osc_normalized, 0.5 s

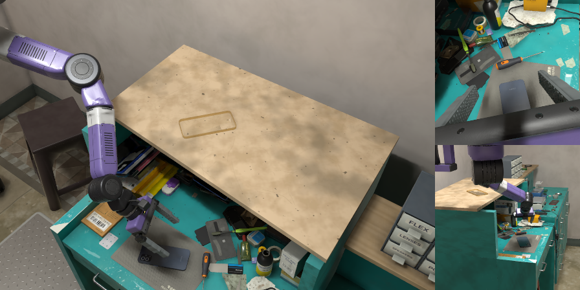R 345 -714 142, 26 -59 -77, -91 -41 0, 109. Camera -155 -1248 1339, 55 39 -74, 58 -82 0

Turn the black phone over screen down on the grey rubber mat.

done
